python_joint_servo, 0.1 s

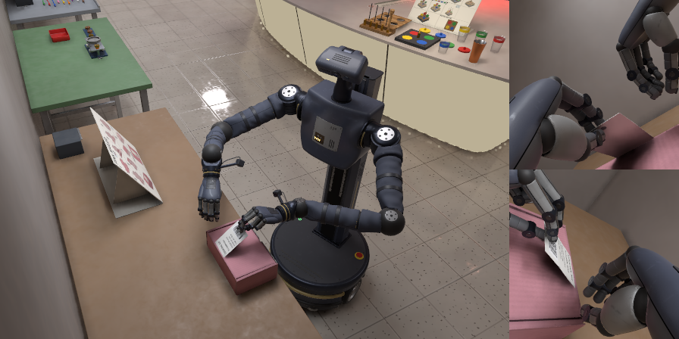R joints 68 29 -52 83 66 -60 0, 678 -76 946, 19 18 -96, 72 65 26, 8, tips 15 36 124, 21 58 125, 4 59 125, -12 59 122, -28 61 109. L joints 68 37 -87 105 -30 -50 100, 658 35 946, 80 -29 -53, -50 18 -85, 0, tips 15 -43 123, 24 -54 124, 6 -54 124, -10 -43 56, -22 -42 51. Torso joints 597. Base. Camera 1397 707 2045, -59 -50 -64, -66 75 3
right.servo_j([1.179, 0.508, -0.904, 1.449, 1.144, -1.049, 0.007])
right.gripper.move(0.008)
right.move_thumb(0.015, 0.036, 0.124)
right.move_index(0.021, 0.058, 0.125)
right.move_middle(0.004, 0.059, 0.125)
right.move_ring(-0.012, 0.059, 0.122)
right.move_little(-0.028, 0.061, 0.109)
left.servo_j([1.187, 0.640, -1.512, 1.838, -0.527, -0.867, 1.753])
left.gripper.move(0.000)
left.move_thumb(0.015, -0.043, 0.123)
left.move_index(0.024, -0.054, 0.124)
left.move_middle(0.006, -0.054, 0.124)
left.move_ring(-0.010, -0.043, 0.056)
left.move_little(-0.022, -0.042, 0.051)
torso.move(0.597)
base.move(0.000, 0.000, 0.000)

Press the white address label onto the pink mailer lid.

right.servo_j([1.178, 0.510, -0.904, 1.455, 1.138, -1.044, 0.011])
right.move_index(0.021, 0.059, 0.125)
left.servo_j([1.157, 0.654, -1.512, 1.857, -0.560, -0.875, 1.764])
left.move_thumb(0.014, -0.051, 0.120)
left.move_index(0.022, -0.049, 0.123)
left.move_middle(0.006, -0.049, 0.121)
left.move_ring(-0.010, -0.042, 0.056)
left.move_little(-0.021, -0.042, 0.051)
